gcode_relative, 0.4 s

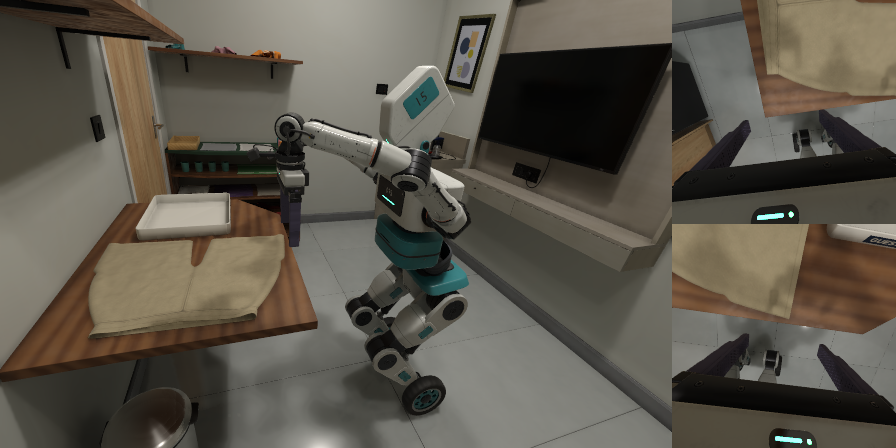R 477 -174 155, 0 0 -100, 0 -100 0, 128. L 556 241 247, 0 0 -100, 0 -100 0, 128. Base. Camera 679 970 611, -30 -86 -42, -95 29 7

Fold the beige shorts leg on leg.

T1 G91 G1 X0.0 Y-1.1 Z0.0
T2 G91 G1 X0.7 Y-0.6 Z0.0
M100 (base) 0.0 0.0 2.7
